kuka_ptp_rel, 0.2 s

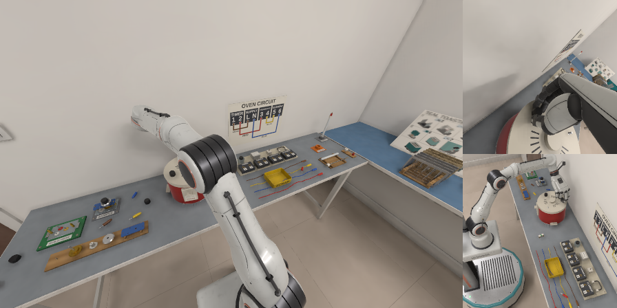R joints -20 31 69 -68 100 67, 711 99 174, -1 0 -100, 31 -95 0, 16, tips 22 48 177, 34 85 178, 8 85 177, -15 60 80, -31 59 72. Torso joints 385. Camera 21 124 682, 73 -30 -61, -38 -92 0

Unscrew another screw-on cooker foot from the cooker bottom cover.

PTP_REL {A1 0.27, A2 -3.11, A3 4.76, A4 2.34, A5 -7.54, A6 -1.41}
GRIP(0.8)
